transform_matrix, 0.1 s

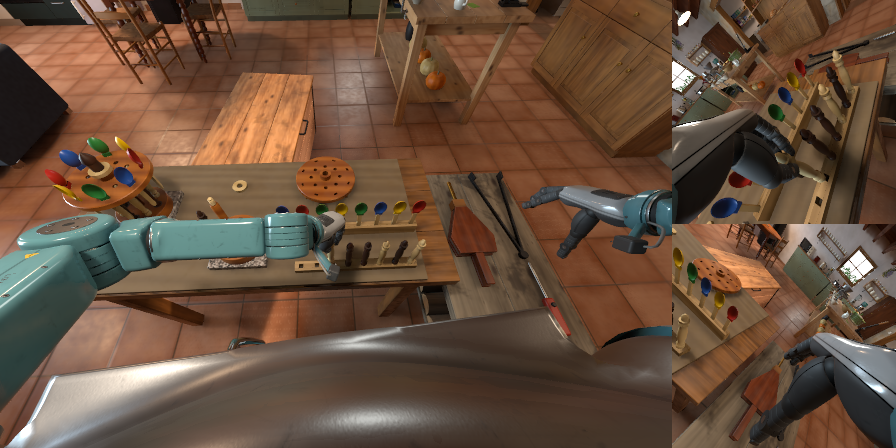R 295 -469 266, 0 0 -100, 100 0 0, 96, tips 15 -12 123, 21 106 124, 4 106 125. L 362 -30 166, 0 0 -100, -79 61 0, 11, tips 15 -33 124, 22 -58 125, 4 -59 125. Base. Camera 103 -9 682, 52 -7 -85, -13 -99 0
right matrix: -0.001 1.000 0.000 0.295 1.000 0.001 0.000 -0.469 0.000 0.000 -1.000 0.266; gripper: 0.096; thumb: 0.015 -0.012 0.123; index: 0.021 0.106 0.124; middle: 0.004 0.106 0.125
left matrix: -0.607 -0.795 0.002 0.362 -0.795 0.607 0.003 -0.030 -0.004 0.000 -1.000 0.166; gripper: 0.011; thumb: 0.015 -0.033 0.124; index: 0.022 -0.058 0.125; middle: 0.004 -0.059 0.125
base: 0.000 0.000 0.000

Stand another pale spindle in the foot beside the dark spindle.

left matrix: -0.634 -0.773 0.001 0.372 -0.773 0.634 -0.006 -0.015 0.004 -0.005 -1.000 0.179; gripper: 0.000; thumb: 0.016 -0.043 0.121; index: 0.021 -0.051 0.123; middle: 0.005 -0.055 0.124
